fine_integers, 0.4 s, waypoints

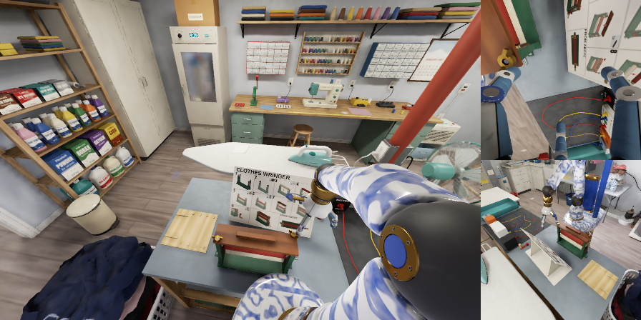R 390 -56 1065, 10 -9 -99, 74 -66 13, 136, tips 0 -76 147, 66 38 147, -66 38 147. Base. Camera 26 162 1624, 77 11 -63, 14 -99 0
39020,-5589,106453,27522,12425,827,13634,0,-7620,14674,6590,3822,14713,-6600,3795,14660,0,0,0

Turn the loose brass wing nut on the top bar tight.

36966,-3008,106572,27415,12385,912,13578,0,-7639,14702,6594,3838,14704,-6523,3803,14658,19,-3,-2
